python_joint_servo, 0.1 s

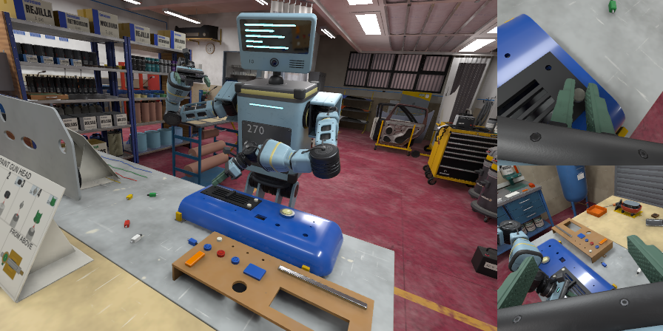R joints 58 61 4 135 -78 71 10, 345 -220 451, 57 77 -29, 81 -58 5, 110. L joints 81 21 -101 121 25 -57 -117, 363 -81 52, 43 -59 -68, -81 -59 0, 15. Torso joints 508. Base. Camera 1153 510 479, -83 -46 -33, -50 86 8
right.servo_j([1.017, 1.059, 0.073, 2.360, -1.362, 1.241, 0.173])
right.gripper.move(0.110)
left.servo_j([1.408, 0.373, -1.757, 2.113, 0.434, -0.993, -2.048])
left.gripper.move(0.015)
torso.move(0.508)
base.move(0.000, 0.000, 0.000)

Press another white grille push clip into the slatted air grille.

left.servo_j([1.386, 0.371, -1.770, 2.093, 0.405, -0.978, -2.046])
left.gripper.move(0.000)
